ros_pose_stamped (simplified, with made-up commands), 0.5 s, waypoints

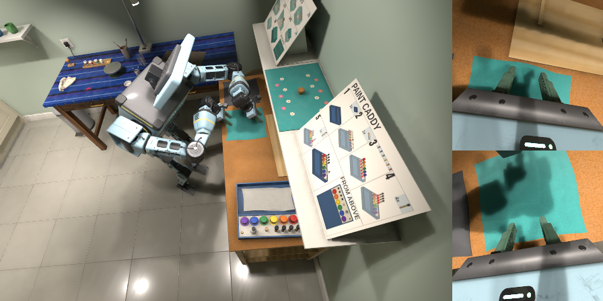R 403 195 45, 51 27 -81, 48 -88 0, 49. L 570 283 45, 50 27 -82, 48 -88 0, 49. Base. Camera 902 -569 1127, -33 43 -84, 89 45 -12
right_pose: {position: {x: 0.4034, y: 0.1947, z: 0.0451}, orientation: {x: -0.923, y: -0.234, z: -0.296, w: 0.073}}
right_gripper: {position: 0.0491}
left_pose: {position: {x: 0.5705, y: 0.2834, z: 0.0449}, orientation: {x: -0.925, y: -0.238, z: -0.287, w: 0.074}}
left_gripper: {position: 0.0492}
base: {forward: 0.0000, left: 0.0000, turn_left: 0.000}

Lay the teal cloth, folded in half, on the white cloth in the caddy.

right_pose: {position: {x: 0.4053, y: 0.1955, z: 0.0176}, orientation: {x: -0.923, y: -0.234, z: -0.295, w: 0.074}}
left_pose: {position: {x: 0.5723, y: 0.2846, z: 0.0175}, orientation: {x: -0.925, y: -0.237, z: -0.288, w: 0.074}}
